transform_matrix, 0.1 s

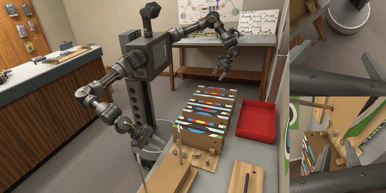R 416 -620 125, 77 26 -59, -38 -55 -74, 30. L 500 216 125, -44 -30 -85, -57 82 0, 110. Base. Camera 761 -1162 785, -51 70 -50, 85 51 -14
right matrix: 0.517 -0.382 0.766 0.416 -0.792 -0.554 0.258 -0.620 0.326 -0.740 -0.589 0.125; gripper: 0.030
left matrix: -0.698 -0.566 -0.439 0.500 -0.479 0.824 -0.302 0.216 0.533 0.000 -0.846 0.125; gripper: 0.110
base: 0.000 0.000 0.000

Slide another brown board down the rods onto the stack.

right matrix: 0.694 -0.375 0.614 0.446 -0.636 -0.719 0.279 -0.580 0.337 -0.585 -0.738 0.137
left matrix: -0.697 -0.566 -0.439 0.500 -0.479 0.824 -0.302 0.216 0.533 0.000 -0.846 0.125
